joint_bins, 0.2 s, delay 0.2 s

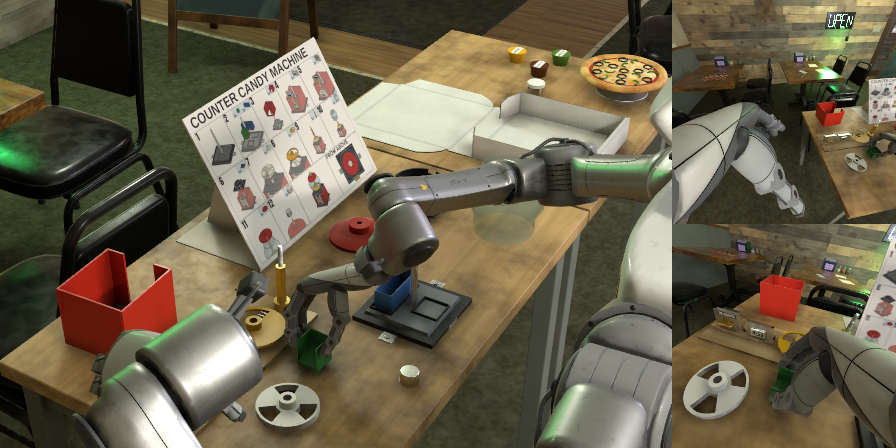R joints 49 43 -51 105 -141 63 -104, 609 -30 48, 1 42 -91, 100 -2 0, 35, tips 14 25 134, 25 76 135, 6 77 135, -11 76 131. L joints -3 79 43 104 -78 85 -148, 443 449 392, 8 -54 -84, -99 -14 0, 104, tips 9 10 133, 25 -112 135, 6 -113 135, -11 -113 131. Torso joints 654. Base. Camera -109 1046 1092, 45 -71 -54, -85 -53 0

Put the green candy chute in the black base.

131 129 135 132 134 137 126 50 128 128 128 128 128 128 128 128 128 128 128 128 128 128 128 128 128 128 128 255 128 128 128 128 128 128 128 128 128 128 128 128 129 128 128 128
